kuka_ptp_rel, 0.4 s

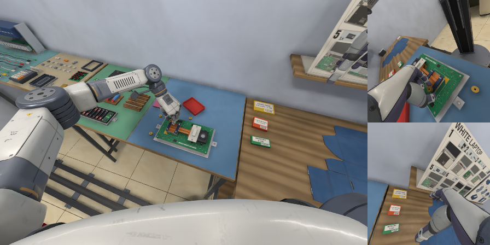R joints 135 83 -100 121 -107 114 -102, 410 -449 366, 0 0 -100, 62 -79 0, 96, tips 15 -12 123, 21 106 124, 4 106 125, -13 107 122, -28 104 102. L joints 79 19 -93 70 120 -79 -92, 516 23 58, 0 0 -100, 73 68 0, 11, tips 15 -29 125, 16 -65 125, 6 -43 74, -10 -41 66, -22 -39 59. Torso joints 692. Base. Head -5 54. Camera 123 -6 574, 59 -5 -81, -9 -100 0

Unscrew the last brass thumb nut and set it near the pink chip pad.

R: PTP_REL {A1 0.04, A2 -0.12, A3 0.04, A4 -0.01, A5 0.08, A6 0.09, A7 0.07}
L: PTP_REL {A1 3.42, A2 -14.58, A3 -7.38, A4 -12.51, A5 -7.14, A6 -22.25, A7 -43.38}
L: GRIP(10.2)
